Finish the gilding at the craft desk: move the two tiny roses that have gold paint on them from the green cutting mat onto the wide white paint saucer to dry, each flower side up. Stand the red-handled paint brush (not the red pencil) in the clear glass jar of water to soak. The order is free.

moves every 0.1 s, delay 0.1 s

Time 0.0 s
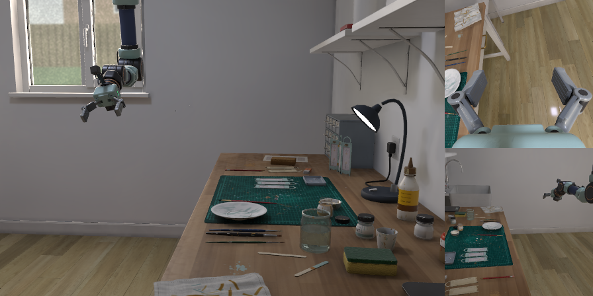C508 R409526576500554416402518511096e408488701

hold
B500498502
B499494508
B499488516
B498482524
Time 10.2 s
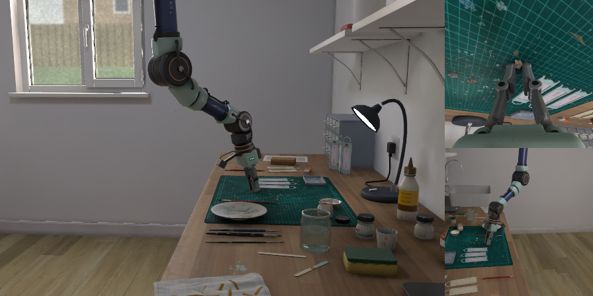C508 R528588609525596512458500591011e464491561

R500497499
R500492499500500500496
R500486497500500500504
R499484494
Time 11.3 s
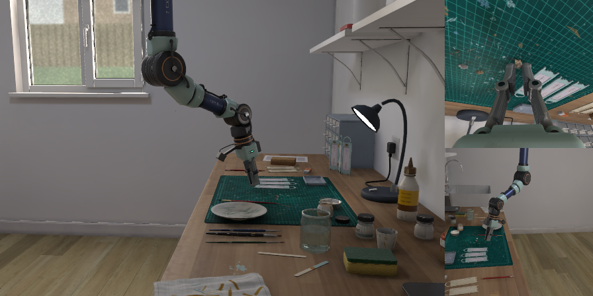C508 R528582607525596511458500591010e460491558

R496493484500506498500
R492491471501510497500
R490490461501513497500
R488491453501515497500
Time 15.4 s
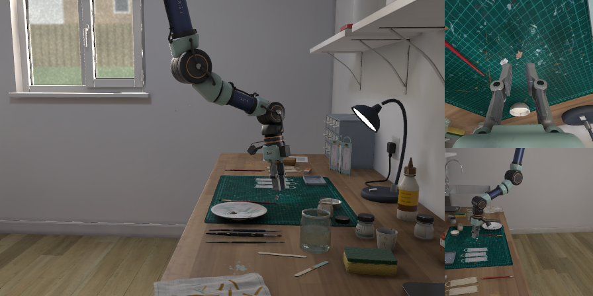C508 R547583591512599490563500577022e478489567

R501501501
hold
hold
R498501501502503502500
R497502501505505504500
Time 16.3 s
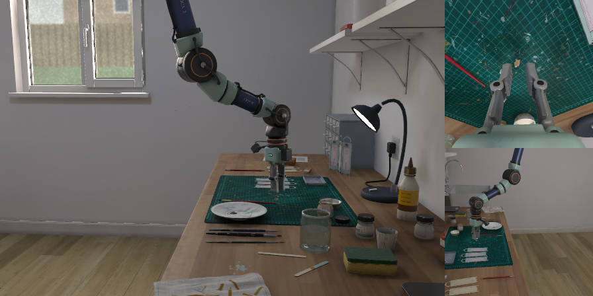C508 R546584593502600501571498570022e483488568

R498508501506506507500
R498510501504504504500
R499507500
R499504499
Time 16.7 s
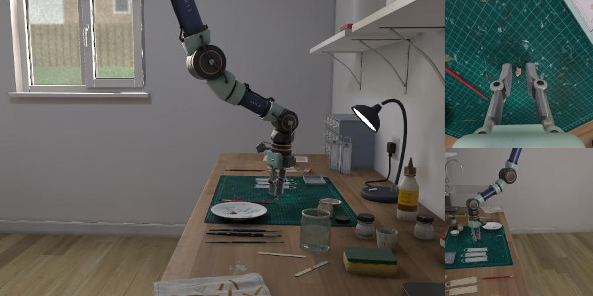C508 R545588594492599510578500563022e490486568

hold
R500501500500500500490
R500501500500500500485
hold
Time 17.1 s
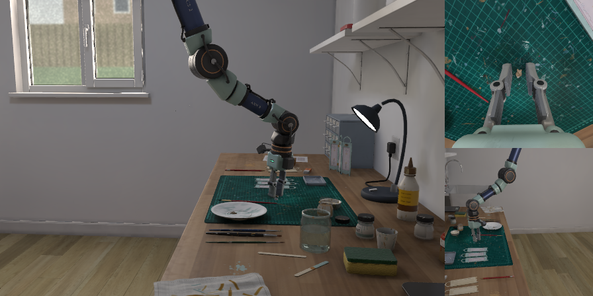C508 R545588593491599511578500562020e491486569

hold
hold
hold
R499500500500500500497
R499497500
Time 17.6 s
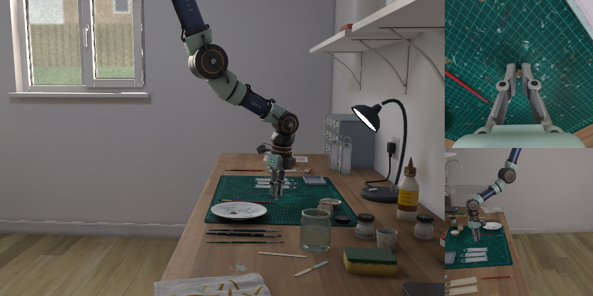C508 R545589593491599511578500562008e491486569

R499492500
R498487497
R496484494
R497489495
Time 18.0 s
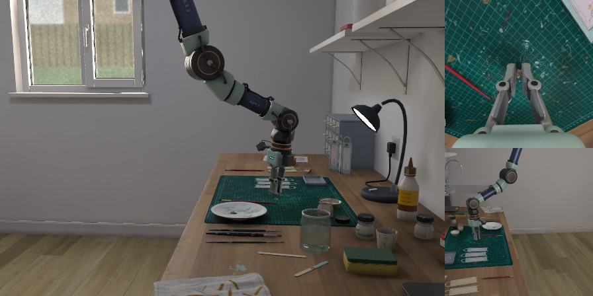C508 R544585593492599511578500562008e487487567

hold
hold
hold
R499499498500497500500
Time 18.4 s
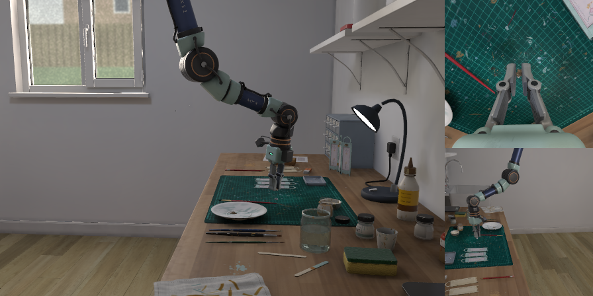C508 R543582592492599511578500562008e484488566

R498498496500493499500
R497496494500487498500
R496495492500483497500
R495496490500481497500
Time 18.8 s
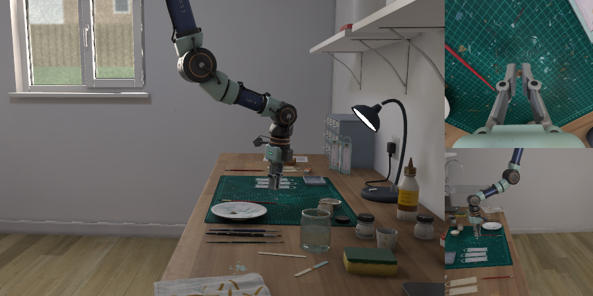C508 R543581590492599510571499570008e482489565

R494497489500481498500
R495496490500481497500
R495497490500481497500
R494497489500481498500
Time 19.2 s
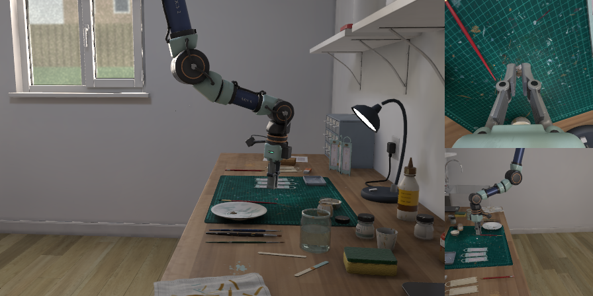C508 R541580586494599508549496587008e477490563

R495497489500481498500
R494498489500480498500
R494498489499480498500
R495498489499481497500
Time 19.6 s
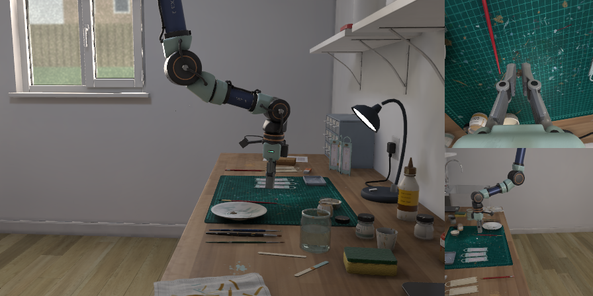C508 R538578581495600507521494598008e472491562

R494498490500481497500
R493499490499481498500
R495498489499481498500
R495498489499481498500
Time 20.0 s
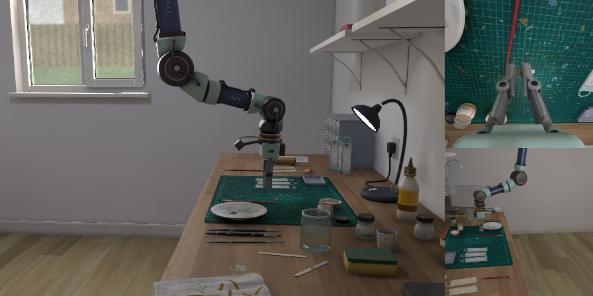C508 R535578577497600505492495600008e467491561

R495499489499481498500
R494499489499481499500
R494499489499480499500
R494499489499480498500
